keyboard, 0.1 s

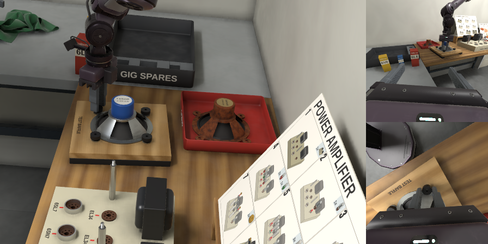R -145 780 1292, 0 100 0, 40 0 92, 24. L -502 678 1590, 93 15 -34, -35 8 -93, 110. Base. Camera 840, 5 53 84, 100 -10 0

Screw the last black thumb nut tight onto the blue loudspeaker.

R> e3 x10
